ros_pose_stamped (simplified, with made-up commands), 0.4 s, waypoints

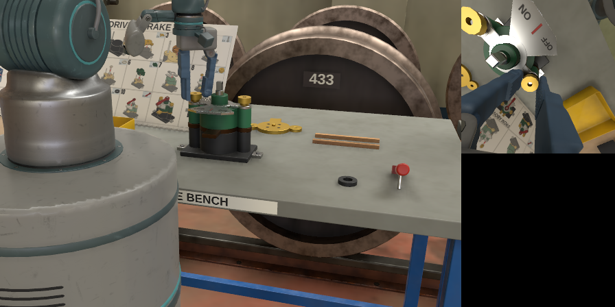R 469 -136 987, 0 1 -100, -35 94 1, 29. Camera -670 -273 1251, 94 3 -33, 4 -100 1
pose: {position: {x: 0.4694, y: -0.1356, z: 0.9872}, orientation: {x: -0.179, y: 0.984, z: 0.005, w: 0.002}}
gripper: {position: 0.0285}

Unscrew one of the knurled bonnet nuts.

pose: {position: {x: 0.4636, y: -0.1450, z: 0.9870}, orientation: {x: -0.597, y: 0.802, z: 0.001, w: -0.002}}
gripper: {position: 0.0157}
